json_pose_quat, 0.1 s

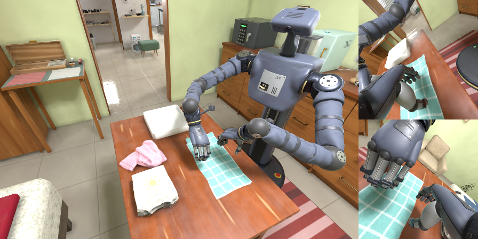R 621 20 76, 0 -1 -100, 24 97 -1, 56, tips 14 11 124, 21 82 125, 4 82 125, -13 83 121, -27 84 109. L 493 84 85, 0 0 -100, 9 100 0, 56, tips 15 -11 124, 21 -82 125, 4 -82 125, -13 -83 122, -28 -85 109. Base. Camera 1032 408 679, -47 -65 -60, -80 59 0
{"right": {"position": [0.621, 0.020, 0.076], "rotation": [0.001, -0.123, -0.992, 0.003], "gripper": 0.056, "thumb": [0.014, 0.011, 0.124], "index": [0.021, 0.082, 0.125], "middle": [0.004, 0.082, 0.125], "ring": [-0.013, 0.083, 0.121], "little": [-0.027, 0.084, 0.109]}, "left": {"position": [0.493, 0.084, 0.085], "rotation": [0.002, -0.044, -0.999, 0.000], "gripper": 0.056, "thumb": [0.015, -0.011, 0.124], "index": [0.021, -0.082, 0.125], "middle": [0.004, -0.082, 0.125], "ring": [-0.013, -0.083, 0.122], "little": [-0.028, -0.085, 0.109]}, "base": [0.000, 0.000, 0.000]}

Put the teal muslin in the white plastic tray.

{"right": {"position": [0.622, 0.024, 0.061], "thumb": [0.015, 0.011, 0.125], "middle": [0.004, 0.083, 0.125], "ring": [-0.013, 0.082, 0.122]}, "left": {"position": [0.494, 0.065, 0.063], "rotation": [0.001, -0.096, -0.995, 0.001], "index": [0.021, -0.083, 0.125], "middle": [0.004, -0.083, 0.125], "ring": [-0.013, -0.082, 0.122]}}
